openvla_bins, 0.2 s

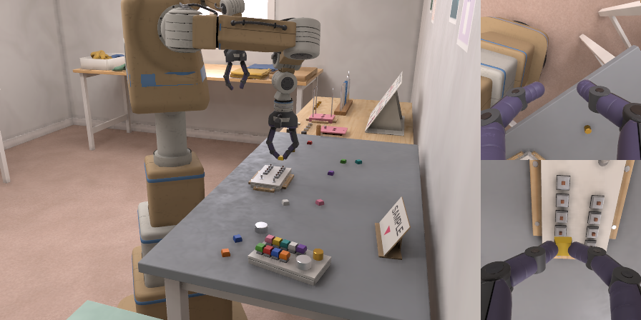R 134 -17 1397, 0 94 34, -94 -11 32, 9, tips 0 -11 145, 0 15 146. L -16 -301 1756, 0 94 35, 83 -20 53, 32, tips 0 24 147, 0 -24 147. Base. Camera 1378, -1 -94 -34

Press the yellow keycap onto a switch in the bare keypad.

128 129 128 128 130 129 0 128 128 128 128 128 128 128 128 128 128 128 128 64 128 128 128 128 128 128 128 128 128
